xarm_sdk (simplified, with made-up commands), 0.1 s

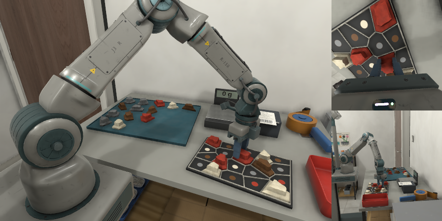R 423 -400 31, 0 0 -100, 87 -50 0, 31. Base. Camera -179 -363 455, 84 33 -43, 36 -93 -1
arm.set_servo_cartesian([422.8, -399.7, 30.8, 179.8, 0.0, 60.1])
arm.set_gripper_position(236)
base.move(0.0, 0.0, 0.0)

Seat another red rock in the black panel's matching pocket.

arm.set_servo_cartesian([422.9, -399.8, 30.7, 179.8, 0.0, 60.1])
arm.set_gripper_position(329)
base.move(0.2, 0.0, 0.0)
